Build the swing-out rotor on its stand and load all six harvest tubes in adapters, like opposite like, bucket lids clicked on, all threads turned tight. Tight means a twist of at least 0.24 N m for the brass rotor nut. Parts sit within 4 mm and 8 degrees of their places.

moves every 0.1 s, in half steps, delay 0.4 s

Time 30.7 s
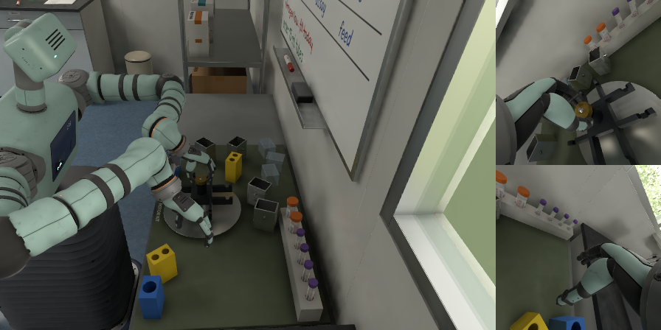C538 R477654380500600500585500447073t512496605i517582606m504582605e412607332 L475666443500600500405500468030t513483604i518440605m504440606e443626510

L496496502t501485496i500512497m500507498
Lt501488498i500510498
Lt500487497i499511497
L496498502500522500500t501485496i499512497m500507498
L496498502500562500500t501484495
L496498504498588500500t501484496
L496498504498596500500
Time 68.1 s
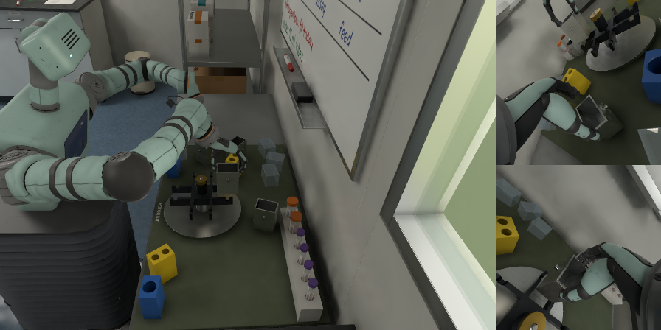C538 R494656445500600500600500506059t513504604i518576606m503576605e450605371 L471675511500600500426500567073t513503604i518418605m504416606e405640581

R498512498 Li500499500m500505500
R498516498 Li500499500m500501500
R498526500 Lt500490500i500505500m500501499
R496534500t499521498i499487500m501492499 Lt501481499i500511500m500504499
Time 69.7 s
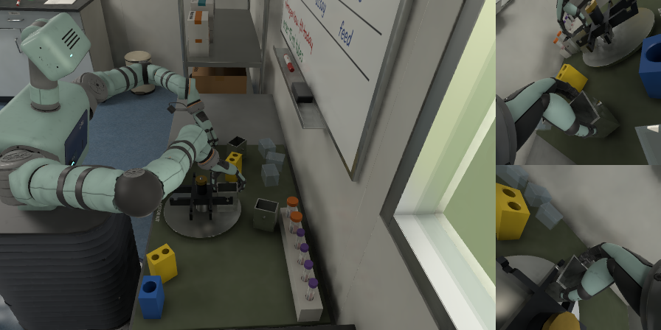C538 R494675445500600500600500507059t512505604i517576606m504576605e453615371 L471680511501600500426500567059t512496604i517425605m503424605e404643581

R498494498t500499500i500501500m500501500 L498492498500498500500
Ri500501500m500501500 L496470496500494500500
R498490498t500499500i500502500m500502500 L495444489500490500500
R496476498t500498500i500502500m500503500 L489428465500482500500
R502464496500502500500t500494500i500505500m500505500 L484422436500474500500
R528464483500512500500m500503500 L478432416500470500500
R557472467500522500500t500497500i500502500 L477446403500468500500
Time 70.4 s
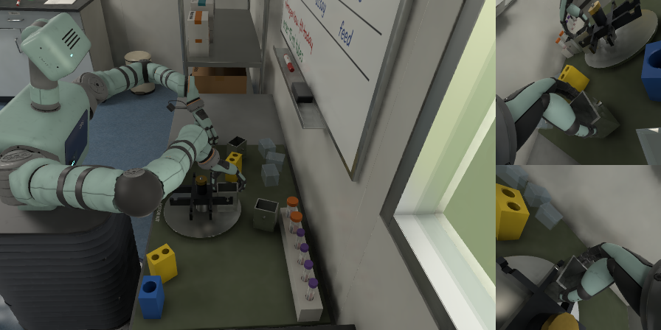C538 R494675445500600500600500507062t512502604i517577605m504577605e453615371 L471676511500600500424500565059t512496604i517425605m503425605e405642581

R576488459500526500500i500499500e505510509 L477458399500468500500
R584504456500530498500i500499500e511526515 L476466395498470500500
R582512457500528498500e512526521 L472472393498470500500
R574514461500526498500 L472476393498468498500
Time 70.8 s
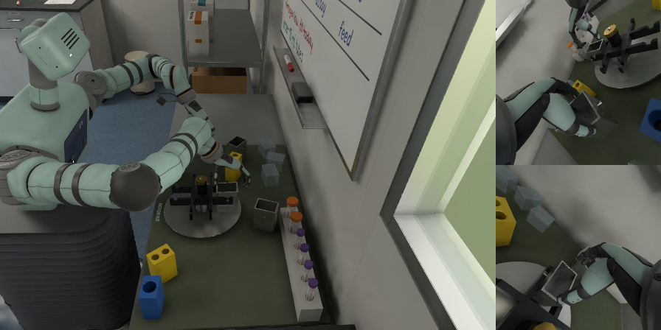C538 R498669443500600500600500501073t512497604i518582605m503582605e452612371 L467661496500600501413500549059t512496604i517425605m503425605e416634576

R551514471500520498500 L472480393498468498500
R530512481500512498500 L472484393498468500500e547436366
R515506489500506498500 L471492397498470500500e530446368
R504502496 L475498407498472500500e514452377
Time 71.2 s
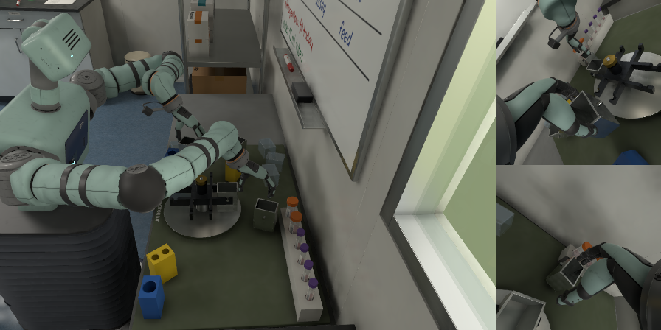C538 R517670434499600500598501480072t512497604i518581606m503582605e453615374 L462656474500600501404500527059t512496604i517425605m503425605e436623557

L482504432498480500500e504472410
R498498502 L488508461498488500500e503496448
L494506483498492500500
L496500496
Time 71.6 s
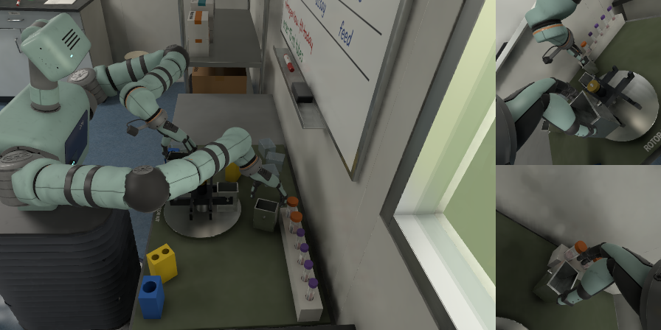C538 R524673430500600500596500472072t512497604i518581605m503582605e455618377 L457654448500600501400500501059t512496604i517425605m503425605e447605521

L496498500
hold
hold
hold
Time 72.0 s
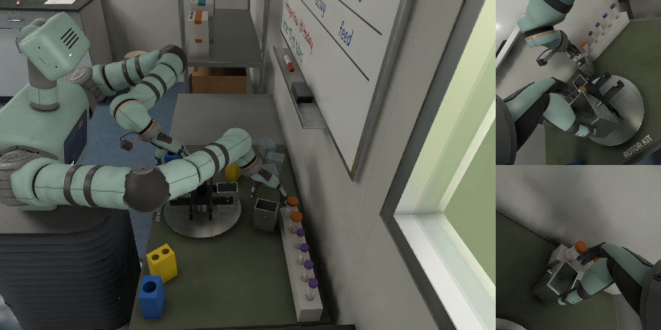C538 R524673430500600500596500472072t512497604i518581605m503582605e455618378 L455656442500600501400500494059t512496604i517425605m503425605e447603513

hold
hold
R498496504 L498496504
hold
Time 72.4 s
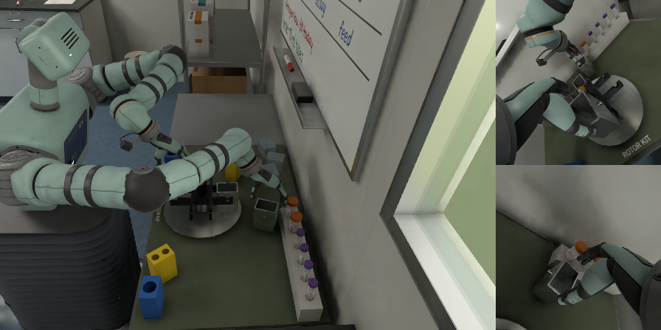C538 R524673430500600500596500472072t512497604i518581605m503582605e455618378 L455656442500600501400500494059t512496604i517425605m503425605e447603513

hold
hold
hold
R496496502t500498500i500503500m500503500 L496496498
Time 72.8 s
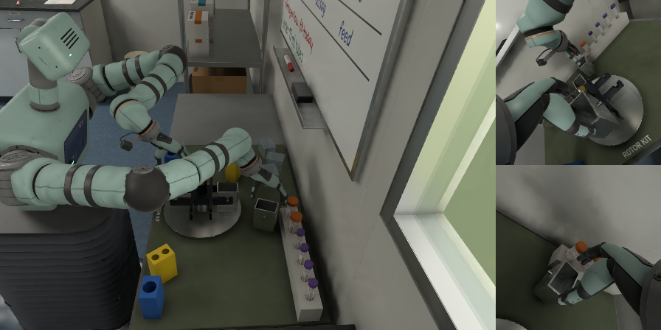C538 R524673430500600500596500472072t512497604i518581605m503582605e455618378 L455656443500600501400500494059t512496604i517425605m503425605e447603513

Rt500497500i500504500 L496498498500498500500
Rm500503500 L498502500
L498506500
L498510500
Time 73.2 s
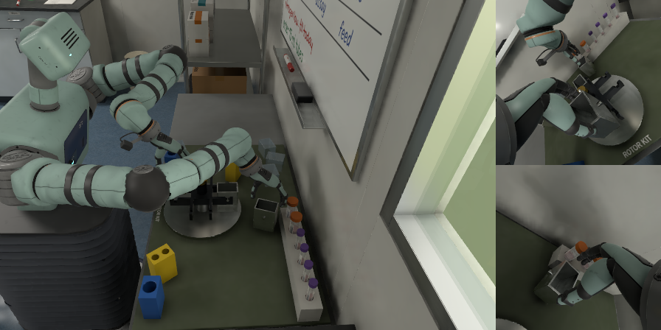C538 R524673431500600500596500472074t512496604i518582605m503582605e455618378 L455656442500600501400500494059t512496604i517425605m503425605e447603513

L498516502
L498526502
L496534502
L496538500t503477498m500507500
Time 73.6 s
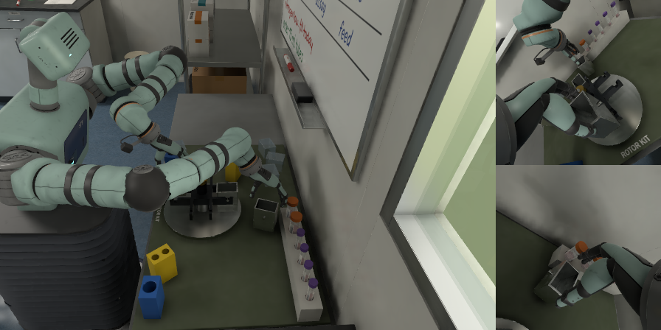C538 R523673431500600500596500472079t512494604i518586605m503585605e455618378 L455658442500600501400500493059t512496604i517425605m503425605e447604512

L498538502e512544503
L498538502e510544501
L498536502
L498524500
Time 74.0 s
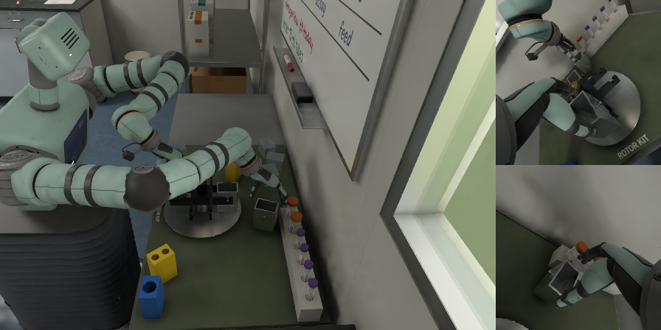C538 R523673431500600500596500472079t512494604i518585605m503585605e455618378 L455665442500600501400500493059t512496604i517425605m503425605e448608512

L496512500
hold
hold
Lt501477498
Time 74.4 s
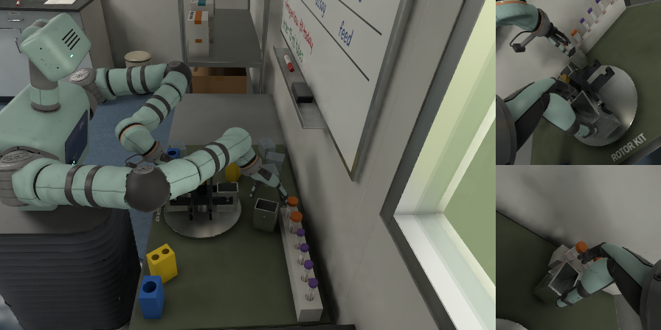C538 R524673431500600500596500472079t512494604i518585605m503585605e455618378 L455674442500600501400500493059t514496604i517425605m503425605e450615511

hold
hold
hold
hold
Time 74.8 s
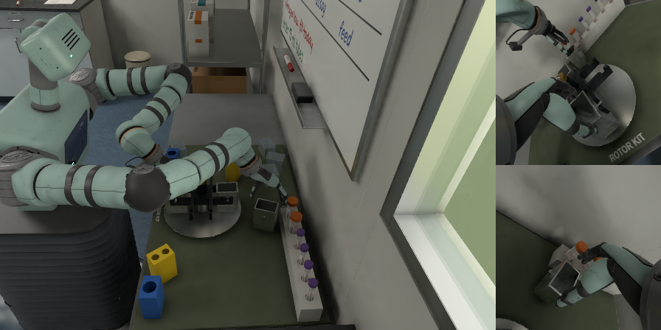C538 R524673431500600500596500472079t512494604i518585605m503585605e455618378 L455675442500600501400500493059t513496604i518425605m503425605e450617511

hold
hold
hold
hold
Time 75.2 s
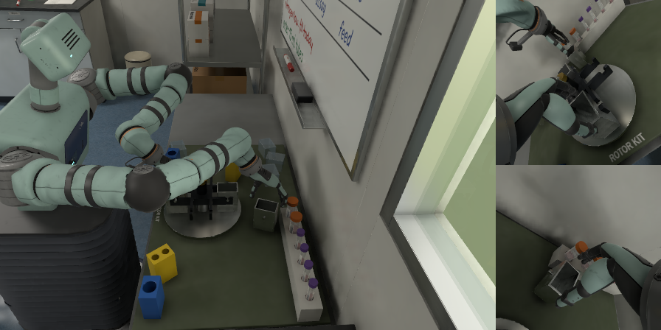C538 R523673431500600500596500472079t512494604i518585605m503585605e455618378 L455675442500600501400500493059t513496604i518425605m503425605e450616511

Lt500477498
hold
hold
hold
